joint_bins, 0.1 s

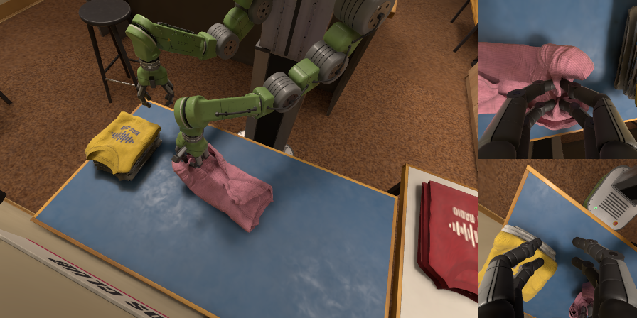R joints 25 -43 89 75 107 161 -42, 377 -345 969, 4 -6 -100, -58 81 -7, 47, tips 18 -32 147, 18 32 147, -18 32 147, -18 -31 147. L joints -34 21 38 50 138 133 -110, 513 -129 913, -2 -13 -99, -12 -98 13, 1, tips 19 10 144, 18 -7 143, -18 -8 144, -18 9 143. Torso joints 724. Base. Camera 861 155 1615, -50 -17 -85, -41 91 6

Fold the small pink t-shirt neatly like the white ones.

128 128 128 128 128 128 128 95 128 128 128 128 128 128 128 128 128 128 128 128 133 123 135 131 127 135 120 0 128 128 128 128 128 128 128 128 128 128 128 128 128 128 128 128
